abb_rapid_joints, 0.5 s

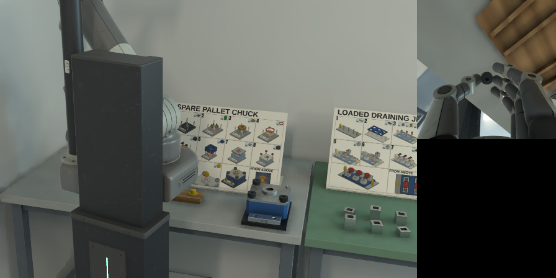R joints -87 35 -26 122 20 33 61, 260 400 821, 3 -1 -100, 87 -49 3, 22, tips 0 -23 175, 30 21 177, 0 23 178, -30 21 177. Torso joints 742. Base. Camera -1125 -732 1575, 85 41 -34, 44 -90 3
MoveAbsJ [-87.4,35.1,-26.1,122.0,19.5,32.9,61.3], vmax, fine, tool0;
g_MoveTo 22.4;
Set_thumb [0.0,-22.8,175.4];
Set_index [30.3,20.6,177.1];
Set_middle [0.0,22.9,178.3];
Set_ring [-30.3,21.1,177.2];
Set_torso [742.1];
Set_base [0.0,0.0,0.0];

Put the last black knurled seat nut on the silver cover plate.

MoveAbsJ [-69.2,23.2,-22.4,137.1,13.3,25.1,34.8], vmax, fine, tool0;
g_MoveTo 7.7;
Set_thumb [0.0,-20.4,174.6];
Set_index [30.3,21.3,177.1];
Set_middle [0.0,19.1,177.2];
Set_ring [-30.3,21.0,177.2];
Set_base [-0.1,-0.1,0.0];
